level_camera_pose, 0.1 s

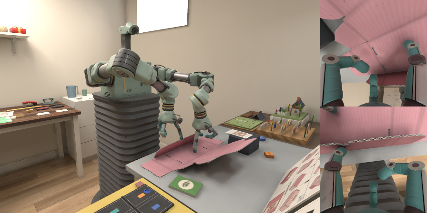R 35 378 910, -3 100 -4, -99 -4 -13, 60, tips 0 -77 149, 16 9 109, -17 9 108. L 230 399 923, 20 97 17, -68 26 -69, 64, tips 0 83 146, 17 -9 108, -16 -9 108. Base. Camera 1236, 0 22 97, 100 -1 0
R509594478497600496401496487060t500500500i500500500m500500500 L558600481520597517432526431064t500500500i500500500m500500500 B500500500

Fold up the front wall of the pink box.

R514597469500600500404500471063t500495498 L557602482523595521432531434063t500499501
